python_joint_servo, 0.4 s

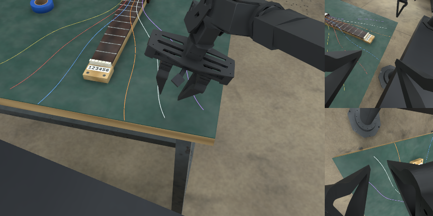R joints 44 15 94 18 61 23, 351 -111 942, -5 32 -95, -23 92 32, 34. L joints 35 -37 143 41 32 120, 264 241 1023, 37 -69 -63, -91 -42 -8, 66. Camera -27 -251 1380, 58 25 -77, 39 -92 0
right.servo_j([0.771, 0.270, 1.637, 0.311, 1.061, 0.400])
right.gripper.move(0.034)
left.servo_j([0.610, -0.640, 2.502, 0.722, 0.559, 2.095])
left.gripper.move(0.066)

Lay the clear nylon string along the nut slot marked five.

right.servo_j([0.842, 0.408, 1.535, 0.104, 1.052, 0.186])
right.gripper.move(0.026)
